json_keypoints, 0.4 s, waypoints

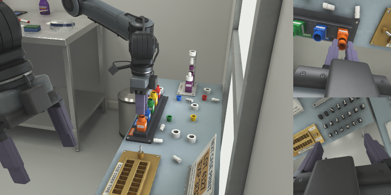R 380 -274 272, 34 0 -94, 0 -100 0, 94. L 284 199 102, -1 0 -100, 27 -96 0, 19. Base. Camera 713 -544 586, -43 78 -46, 87 49 1
{"right": {"points": [338.5, -273.9, 384.8, 379.8, -217.5, 271.9, 379.6, -331.5, 272.4]}, "left": {"points": [284.7, 199.6, 221.6, 289.1, 180.4, 101.6, 278.5, 218.3, 101.7]}, "base": [0.0, 0.0, 0.000]}

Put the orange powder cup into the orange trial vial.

{"right": {"points": [338.3, -273.8, 384.9, 379.5, -217.4, 271.9, 379.3, -331.4, 272.4]}, "left": {"points": [285.0, 199.6, 213.6, 285.7, 181.7, 93.7, 282.0, 217.1, 93.6]}, "base": [0.0, -0.1, 0.000]}
